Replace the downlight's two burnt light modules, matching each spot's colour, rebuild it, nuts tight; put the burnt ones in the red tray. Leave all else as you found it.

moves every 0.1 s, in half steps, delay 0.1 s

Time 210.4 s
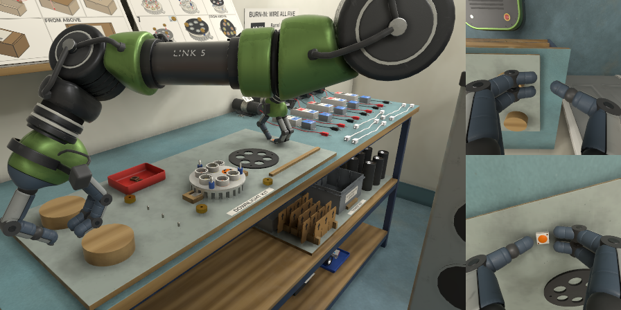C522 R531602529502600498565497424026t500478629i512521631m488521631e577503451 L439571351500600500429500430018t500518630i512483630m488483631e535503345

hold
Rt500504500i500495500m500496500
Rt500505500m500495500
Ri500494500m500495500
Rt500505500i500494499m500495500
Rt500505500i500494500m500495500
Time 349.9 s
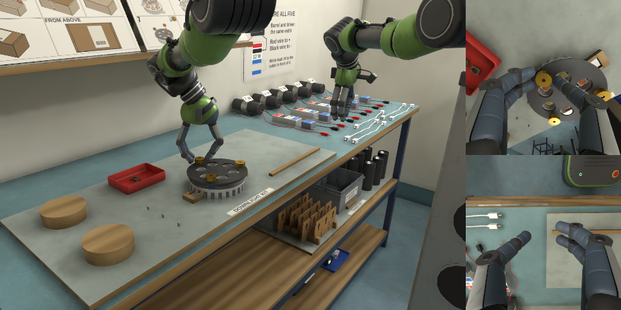C522 R579572508500600499441499419036t500473646i512526647m488526647e593502412 L476585458497600499597503524025t500522645i512480646m488479647e497497383

L500498500504340498500
L500498500504344498500
L500500500504348500500t500497501i500503501m500505500
L500500500504362500500t500496501i500504501
L501500502505376502500t500495500i500504500m500505500
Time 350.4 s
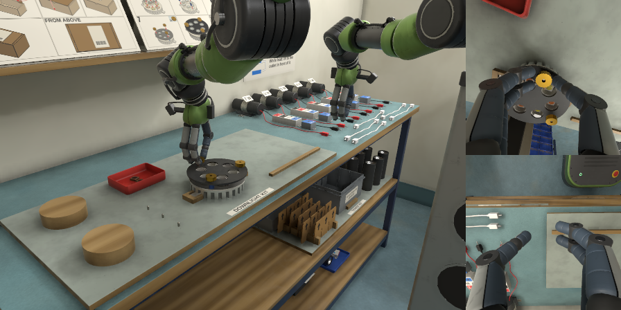C522 R579572508500600499441499419036t500473646i512526647m488526647e593502412 L476586458500600496525504597022t500521646i512481647m488482647e506502368

L499498503505394502500t500501500i500506500m500505500
L499498503505426502500t500495498i500503499m500503499
Lt500491496i500505498m500507497
L501498502503484501500t500486494i500508496m500510495
Lt500490496i500507497m500510496
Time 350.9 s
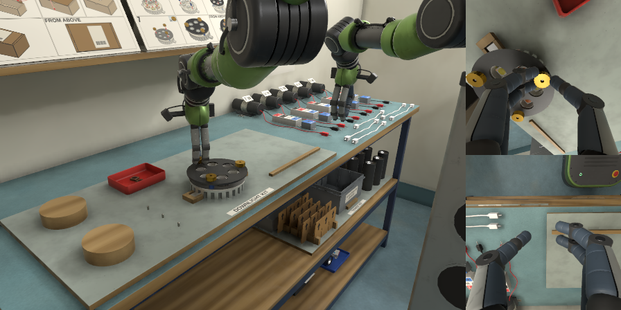C522 R579572508500600499441499419036t500473646i512526647m488526647e593502412 L475586458501600499476501597016t500517645i512485646m488483647e509503365

Lt500493498i500505498m500508497
L502496499m500509497
L502496499501518502500t500491497i500507497m500510496
L504496498498552501500t500489496i500508497m500511496
L504496498498582501500t500491497i500506498m500510497
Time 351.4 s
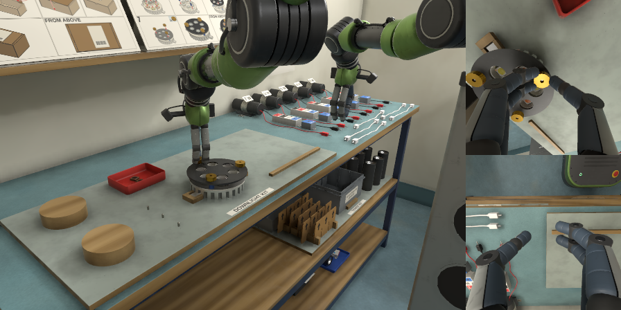C522 R579572508500600499441499419036t500473646i512526647m488526647e593502412 L476586458500600499479501598015t500517645i512486646m488483646e509503365

L505496497500608500500t500493498i500504499m500508498
L504496495502628499500
L504496495502644499500t500491497i500506498m500509497
L504496495502652499500t500489495i500507497
L504498495499656498500t500488495m500509496
